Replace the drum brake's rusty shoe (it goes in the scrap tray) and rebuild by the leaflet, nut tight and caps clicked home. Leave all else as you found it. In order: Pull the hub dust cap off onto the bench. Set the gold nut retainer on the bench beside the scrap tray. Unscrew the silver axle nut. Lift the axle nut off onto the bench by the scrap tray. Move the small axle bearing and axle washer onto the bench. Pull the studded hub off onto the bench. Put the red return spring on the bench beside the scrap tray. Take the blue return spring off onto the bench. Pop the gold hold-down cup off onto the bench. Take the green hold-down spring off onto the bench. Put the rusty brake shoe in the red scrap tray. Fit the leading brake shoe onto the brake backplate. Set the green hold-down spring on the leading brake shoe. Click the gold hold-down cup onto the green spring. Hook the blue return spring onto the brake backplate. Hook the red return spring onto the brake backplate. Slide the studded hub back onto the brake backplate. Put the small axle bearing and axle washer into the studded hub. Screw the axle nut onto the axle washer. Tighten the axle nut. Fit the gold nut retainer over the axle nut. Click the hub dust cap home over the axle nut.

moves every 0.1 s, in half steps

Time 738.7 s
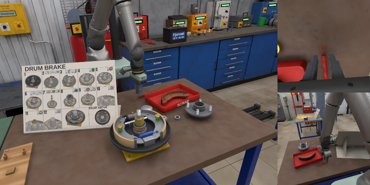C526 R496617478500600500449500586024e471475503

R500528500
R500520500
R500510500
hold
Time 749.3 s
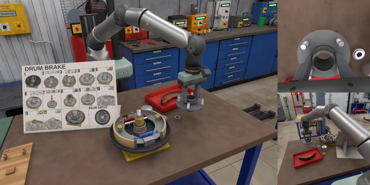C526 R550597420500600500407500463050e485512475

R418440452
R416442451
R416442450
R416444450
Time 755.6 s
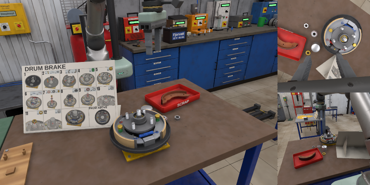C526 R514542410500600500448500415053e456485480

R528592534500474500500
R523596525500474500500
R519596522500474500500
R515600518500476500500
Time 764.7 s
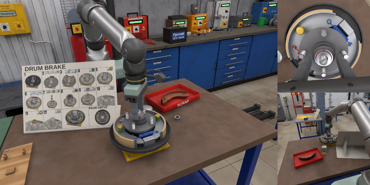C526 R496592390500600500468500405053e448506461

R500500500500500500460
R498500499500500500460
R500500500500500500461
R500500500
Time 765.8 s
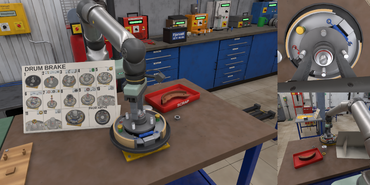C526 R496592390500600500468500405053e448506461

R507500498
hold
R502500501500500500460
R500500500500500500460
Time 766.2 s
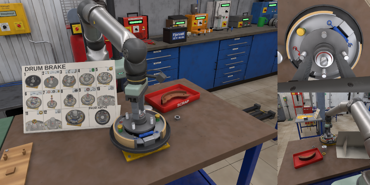C526 R496592390500600500468500405039e448506461

R500500500500500500460
R500500500500500500490
R500500500500500500514
hold
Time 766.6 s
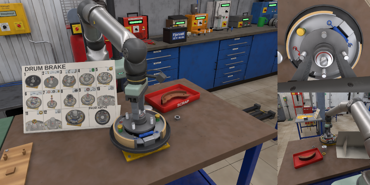C526 R497592390500600500468500405053e448506461

hold
hold
R500488500
R500474500500498500500
R506460507500490500500
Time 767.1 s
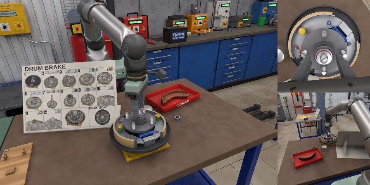C526 R497588390500600500470500405053e448505462

R515454512500484500485
R533464525500480500500
R550486538500478500500
R565512548500478500500
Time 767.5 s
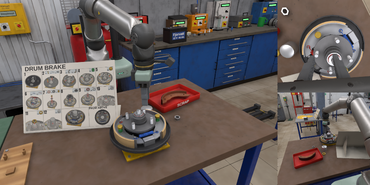C526 R505583396500600500485500401038e450501465

R572530553500480500500
R571544554502480501500
R568552553502480501500
R567558549500480500500
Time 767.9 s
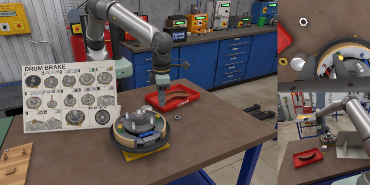C526 R521593408499600501501501400038e458503466

R565562548500480500500
R562564546500480500500
R558566545499478497500
R550562538501478498500
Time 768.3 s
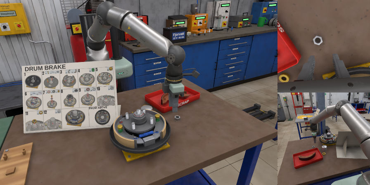C526 R534607419500600501517501401038e467509466

R538554529500480500500
R525540518500480500500e514530492
R511526511500480500500
R504514501
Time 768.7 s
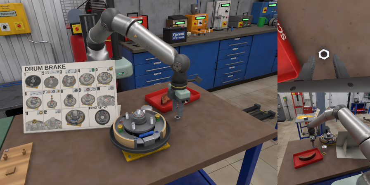C526 R539615422499600501531501405038e471515465

R502504501
hold
hold
R499508497
R499518497499498497500
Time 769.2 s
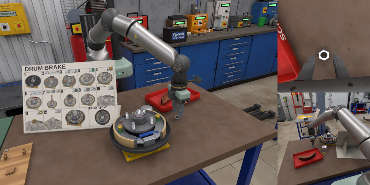C526 R539616422500600500531501405038e471516465

R500526500
R500530500500500500500
R500522500
R500510500
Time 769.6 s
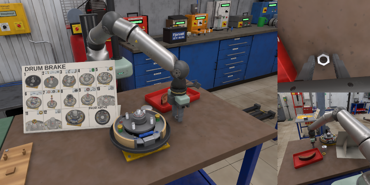C526 R539622422500600500532500405038e472519464

hold
hold
R500500500500500500462
hold
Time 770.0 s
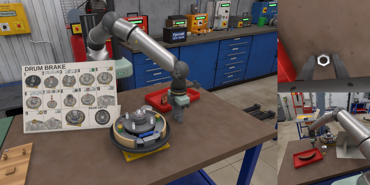C526 R539622422500600500532500405024e472519464

hold
hold
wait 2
R498486499500490500500
R493472495500478500500
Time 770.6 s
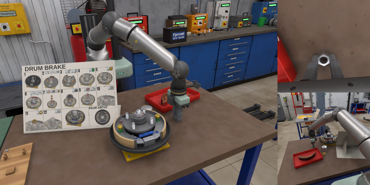C526 R539621422500600500535500406023e472519464

R480456484500468500500
R466446472500460500500
R450436462500456500500
R440430456500456500500
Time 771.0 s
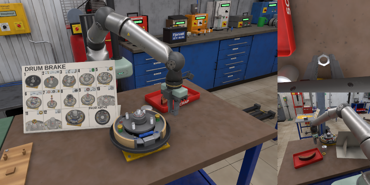C526 R532609416500600500560500420023e464513463

R435430450500456500500
R434432448500456500500
R432436447500456500500
R430440448500456500500
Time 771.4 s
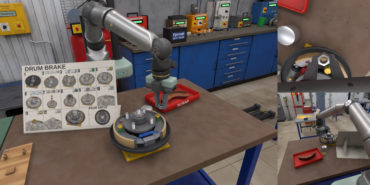C526 R517594405501600500584499445023e452508461

R429444446500456500500
R430450446500456500500
R435462452500456500500
R444480460500458500500
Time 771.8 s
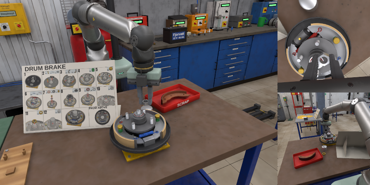C526 R502583393501600500597499476023e442507460

R464500472500464500500
R482512485499474502500e486518491
R493510495499486502500
hold
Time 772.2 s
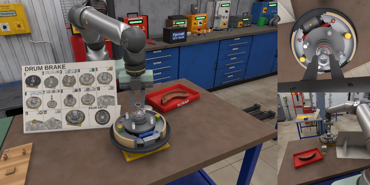C526 R496584389500600500600500497023e439510458

hold
R502506501
R503510499
R502514501
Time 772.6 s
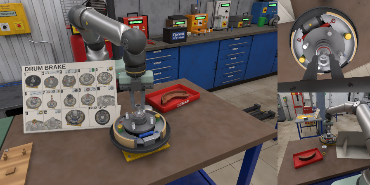C526 R496585389500600500600500497023e439511458

R500516500498500499500
R500516500
R500510500
R500506500
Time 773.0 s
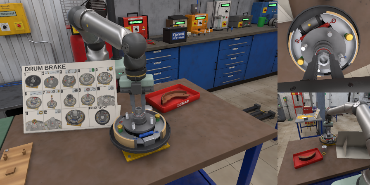C526 R496588389500600500600500497023e439512457

hold
hold
R501502498500538500500
R501502498500578500500
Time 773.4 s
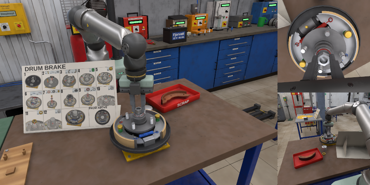C526 R496588389500600500597500477023e440511458

R501502498500596500500
R501502498500604500500
R501502498500608500500
R503502499500610500500
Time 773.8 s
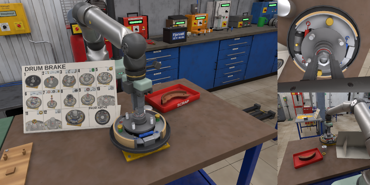C526 R496588390500600500552500414023e443508459

R503502499500610500500e512492507
R503502499500608500500
R503502497500608500500
R503502497500610500500
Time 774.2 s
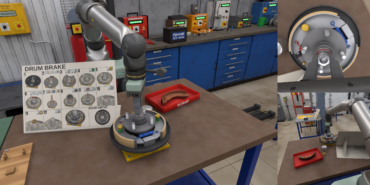C526 R496588390500600500472500404023e447506461

R503502497498610499500
R501502496498610499500
R501502496501608498500
R502502494500608500500
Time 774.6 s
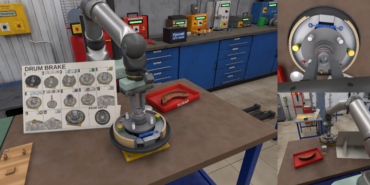C526 R496588390500600500410500456023e451504464

R502502494498610499500
R502502494498610499500
R502502494500610500500
R500502494498610499500e517498506
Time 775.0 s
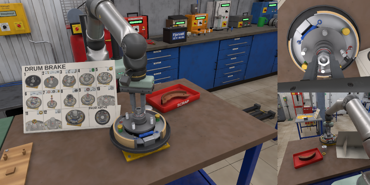C526 R497588390500600500407500537023e457502466

R500502496498608499500
R500502496500608500500
R500502496500610500500
R500502496500610500500
